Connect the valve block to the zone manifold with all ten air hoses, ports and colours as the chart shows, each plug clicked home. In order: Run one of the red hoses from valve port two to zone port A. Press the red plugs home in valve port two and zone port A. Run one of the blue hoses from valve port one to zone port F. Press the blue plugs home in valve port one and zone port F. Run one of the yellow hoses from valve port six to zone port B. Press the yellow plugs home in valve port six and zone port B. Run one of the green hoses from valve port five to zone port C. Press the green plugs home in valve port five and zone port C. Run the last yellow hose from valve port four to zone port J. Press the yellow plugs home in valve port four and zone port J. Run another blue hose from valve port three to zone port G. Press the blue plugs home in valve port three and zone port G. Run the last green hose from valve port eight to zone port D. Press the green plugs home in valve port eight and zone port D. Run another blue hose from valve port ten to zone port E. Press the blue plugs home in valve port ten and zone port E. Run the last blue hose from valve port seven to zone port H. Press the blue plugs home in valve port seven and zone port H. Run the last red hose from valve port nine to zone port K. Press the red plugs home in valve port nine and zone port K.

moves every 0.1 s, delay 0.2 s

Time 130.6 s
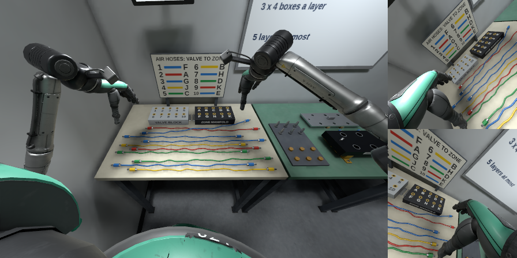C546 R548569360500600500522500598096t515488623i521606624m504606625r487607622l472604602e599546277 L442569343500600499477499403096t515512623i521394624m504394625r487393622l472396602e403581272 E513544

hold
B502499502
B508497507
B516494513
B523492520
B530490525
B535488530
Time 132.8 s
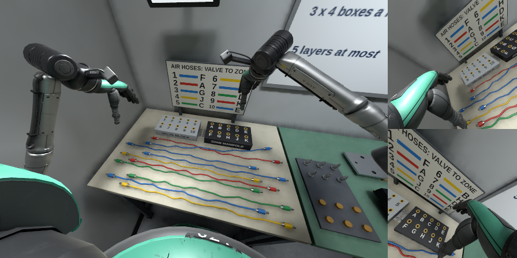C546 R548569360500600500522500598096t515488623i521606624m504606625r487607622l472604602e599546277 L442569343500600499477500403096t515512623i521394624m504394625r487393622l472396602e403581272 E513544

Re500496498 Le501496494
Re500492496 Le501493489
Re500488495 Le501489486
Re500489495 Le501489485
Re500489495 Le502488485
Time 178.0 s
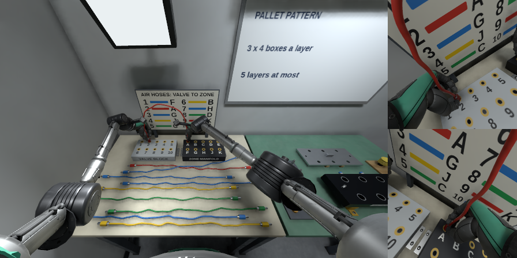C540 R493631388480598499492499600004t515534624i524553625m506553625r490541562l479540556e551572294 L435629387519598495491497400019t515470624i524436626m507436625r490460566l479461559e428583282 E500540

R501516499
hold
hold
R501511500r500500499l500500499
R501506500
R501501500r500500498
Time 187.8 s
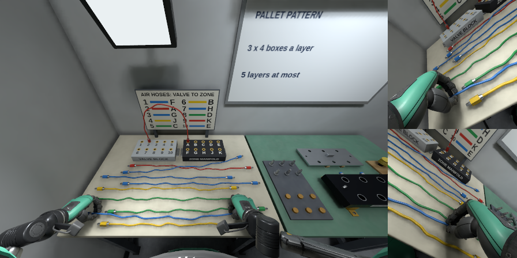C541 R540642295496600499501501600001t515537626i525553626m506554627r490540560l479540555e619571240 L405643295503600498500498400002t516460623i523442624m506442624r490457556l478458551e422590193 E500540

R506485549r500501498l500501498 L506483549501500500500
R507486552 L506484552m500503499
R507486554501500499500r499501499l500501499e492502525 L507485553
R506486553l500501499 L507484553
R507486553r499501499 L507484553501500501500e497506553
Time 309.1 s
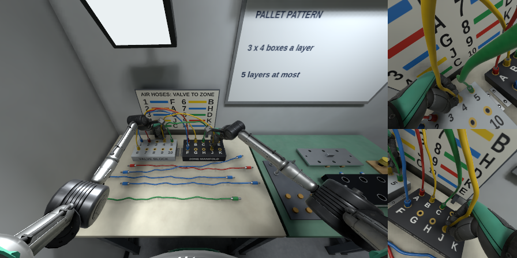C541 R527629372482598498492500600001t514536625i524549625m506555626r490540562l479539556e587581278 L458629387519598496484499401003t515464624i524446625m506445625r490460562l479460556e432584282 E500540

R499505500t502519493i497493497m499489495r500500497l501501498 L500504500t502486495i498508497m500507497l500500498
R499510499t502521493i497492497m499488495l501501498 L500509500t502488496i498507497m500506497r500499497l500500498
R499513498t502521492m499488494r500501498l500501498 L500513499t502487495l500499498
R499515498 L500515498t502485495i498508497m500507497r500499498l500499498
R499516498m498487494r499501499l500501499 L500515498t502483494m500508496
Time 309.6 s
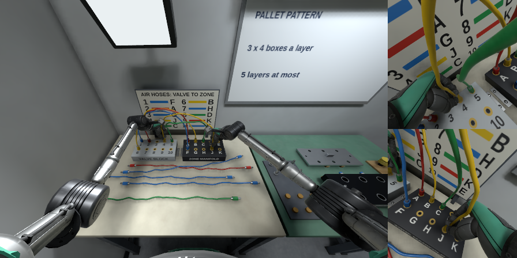C540 R527629373481598500492499600000t515537625i525549625m507556627r491540558l479541552e586581279 L458630388519598497484501401002t515463624i524446625m506446625r490459557l478459552e432584283 E500540

R499516497r499501499l500501499 L500515498498500501500i498509496r500499499
R499517496 L500515498r500499499
R500517496 L501513498
R500517496r500501499
L500512499
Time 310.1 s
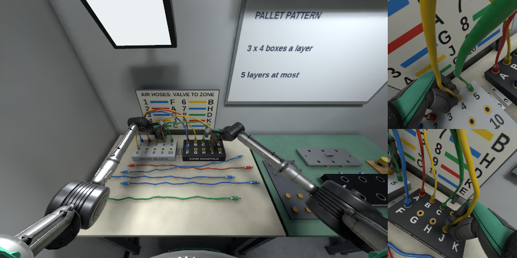C540 R527630372482598500492499600000t515538625i524549625m505556627r490541557l478542551e586582278 L458631388518598498484501401002t515463624i524445625m507445625r490457556l478459551e432585282 E500540

R499513499
R500513500 L500513500
R500513500
hold
hold
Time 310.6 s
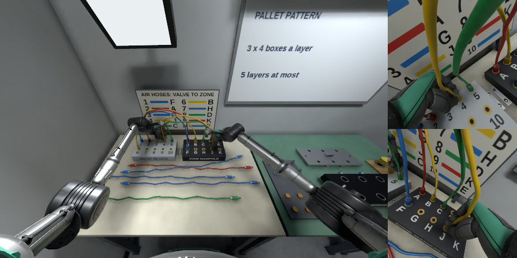C540 R527631373481598500492499600000t515538625i524548625m505556627r490542556l478542551e586582279 L458631388518598498484501401002t515462624i524445625m507445625r490457556l478459551e432584283 E500540

R500508500t502518494i497493497m500488495r500501499 L500508500t501486496i498509498m499508497
R500503500t502514496i498495498m501489496 L500503500t501489497i498507498m499507498
R500499501t501512497i498496499m501490496 L500499501t500492498i498506498m499506498
R500495501t501511497m500491496 L500496501t500492498
R499495500t501511497r500500501 L500495500t500493498i499505498m499504498
Rt501508498i499497499m499492497r500500502l500499501 Lt500495499i499504499r500500501l501500501
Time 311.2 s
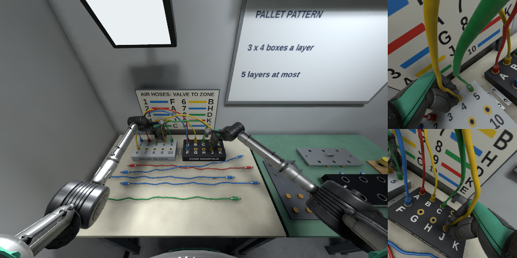C541 R527630371482598498492501600000t515537625i524549625m507556628r490543556l478542551e586581277 L458631387518598496484499401003t515464624i524446626m506446626r490457556l478459551e432584281 E500540

Rr500499503l500499502 Lm500503499r500501502l501501502
Rr500499503l501499503 Lr500501503
Rm500492496 Lr500501503l500501502
Li499504499
R500496499
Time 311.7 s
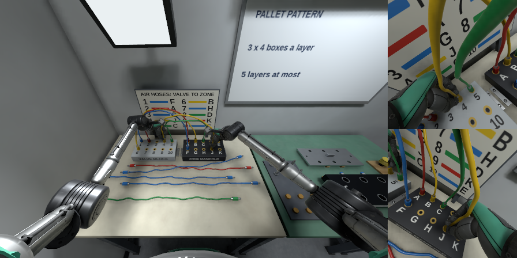C541 R527629371482598498492501600001t514536626i524548625m506555628r490542559l479541554e586581277 L458630387518598496484499401003t514464625i524446626m506446626r490459559l479460554e432584281 E500540

L500497499
R500496499r500500501l500499501 Lm500503499r500500501l501500501
hold
Li499504499
hold
R501497500t501507498i499499500m500496498r500499501l500500501 L498499500t501496499i499503499m500499500r500500501l500500501
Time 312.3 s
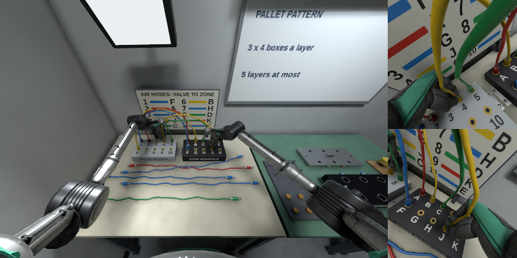C541 R527629371482598498492501600000t515537625i524548625m506554627r490542561l479540555e587581277 L458629387518598496484499401000t514463625i524447626m506449625r490459561l479460555e432584281 E500540

R504495500t501501498i500506501m500501498r500500502l500500502 L496497500500499500500t501500499i500498499m500494500r500500502l500500502
R508491500t500496499i500507500m500508499r500500503l500500503 L493493500500497500500t501505500i501489501m500489501r499500503
R512488500t500493499i501514500m500510499r500501503 L489489499500496500500t501506500i501491500m500489501l500500502
R515487495500500499500t500493500i500513499r500500502 L490487493500496501500t500506500i500492499r500500502l500500502
R514490488499500497500t500496500i500511499r500500502l500500501 L492487484500497503500i499498499r500500502
R509492480499500496500i500504500r500499501 L497489471500498504500
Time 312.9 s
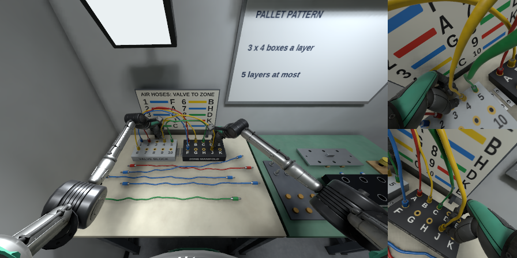C541 R532625371482598498492500600015t515531624i524560625m507562625r490542564l478540558e590580276 L454625386518598497489499401016t515468625i525438626m506438625r490459564l479460558e430584280 E500540

R505494474500500496500i500499500r500499501 L500492459500499504500r500501501l500501501
R502496470500500496500r500499501l501500501 L503495450499500504500r500501501
R501498469500500496500e516498487 L504497446499500504500
R503500469499500496500 L503500447499500504500
R507503470499500496500 L500503450499500503500
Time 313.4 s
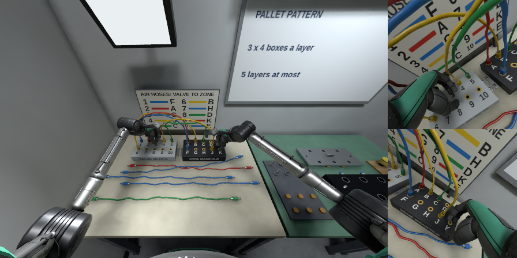C541 R535622357490599499492501600018t515530624i524563625m507563625r490540566l479540559e598579270 L454621363510599498491499400018t515470624i524437626m506437626r490460566l478461559e422594264 E500540

R516507473499501497500 L492508456499499503500
R527513475500502498500 L481514463499498502500
R536517476500502498500 L471518470499498502500
R542520477500503498500 L466521474499497502500
R543521479499503499500 L465521477500497501500
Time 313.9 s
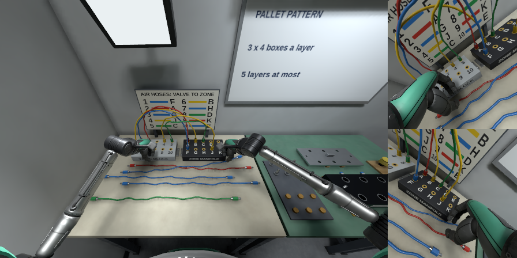C541 R545627344494600498494501600018t515530624i524563625m507563625r490540566l479540559e609577258 L446626344506600498494498400018t515470624i524437626m506437626r490460566l478461559e414597243 E500540

R542521480499503499500 L466521478500497501500
R536518483500503499500 L471517482500497501500
R526513487500502499500 L479513487500498501500
R515507492 L488508492
L495504497
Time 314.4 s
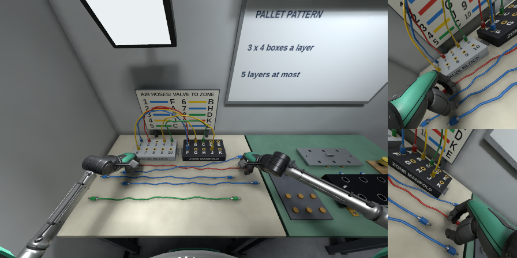C541 R565636334496600498500502600018t515530624i524563625m507563625r490540566l479540559e620568246 L430636334504600499499499400018t515470624i524437626m506437626r490460566l478461559e407595228 E500540

R501501500 L499500500
hold
hold
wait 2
R501501500 L500501500
hold
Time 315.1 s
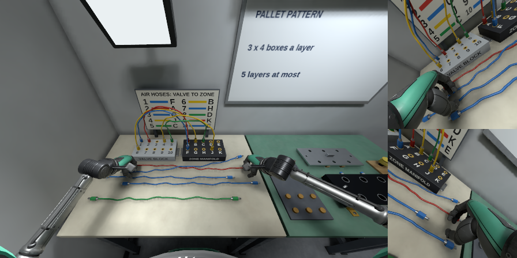C541 R566637334496600498500502600018t515530624i524563625m507563625r490540566l479540559e620567245 L429637333504600498499499400018t515470624i524437626m506437626r490460566l478461559e407594227 E500540

hold
R500500500 L500500500
hold
R500501499 L500500499
R499504493 L500504493
R499509485500501499500 L500509485500499501500
R499514482 L501515482
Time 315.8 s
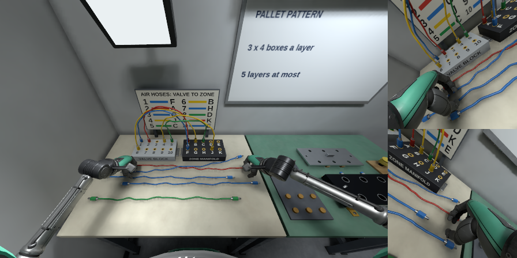C541 R566638333496600498500502600018t515530624i524563625m507563625r490540566l479540559e620567244 L429638332504600498499498400018t515470624i524437626m506437626r490460566l478461559e407594226 E500540

R499518484 L501518483
R500518490 L500518490
R500517496 L500517496
R500512500 L500512500
R500508501 L500508501
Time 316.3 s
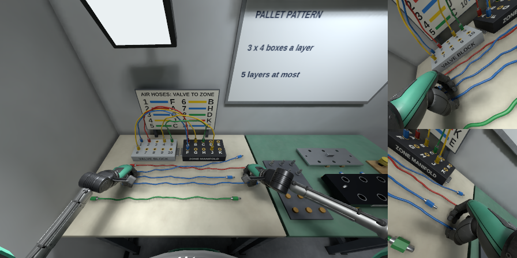C541 R566646326497600498501502600018t515530624i524563625m507563625r490540566l479540559e620569241 L429646326503600499500499400018t515470624i524437626m506437626r490460566l478461559e409594220 E500540

L499504500
R500505499t500501500 L499503499499500500500
Rt500501500m500502501 Lm500498500
Ri500501501
Rt500503500i500499501m500499501 Lt500499500i500502500m500501500
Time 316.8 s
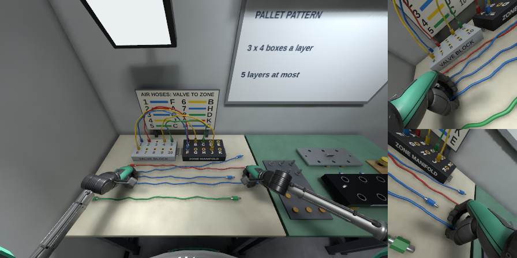C541 R566647327497600499501501600018t515530624i524563625m507562625r490540566l479540559e619570242 L429647326503600499500499400017t515470624i524437625m506437625r490460566l478461559e409595220 E500540

Rt500505500i500496500m500496500 Lt500496500i500505500m500504500
Rt500506500i500495500
Rt500505500i500494500m500495500 L500504500t500496500i500506499m500504500
Rt500506500i500495500m500496501 Lt500496500i500507499m500504500
Rt500506500i500494500m500496501 Lt500496500m500504500
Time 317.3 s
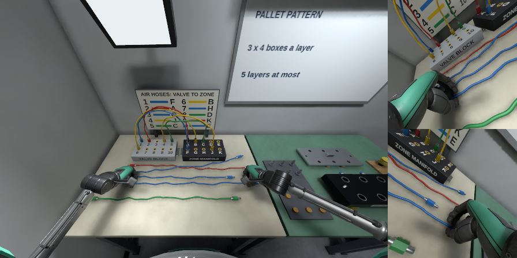C541 R566647327497600499501501600010t515533625i524558626m506558625r490540566l479540559e620570242 L429647326503600499500499400010t515466624i524440626m506441625r490460566l478461559e409595220 E500540

Rt500507499i500494499m500495500 Li500504500m500504500
Rt501508499i500494499m500494499 Lt500496500i499504500m500504500
Rt500509499i500494499m500494500 Lt500496500i499505500m500504500
Rm500494500 Lt500494500i499505500m500505500
Rt500505498i499494498m499493499 Lt500498499i500506499m500505500
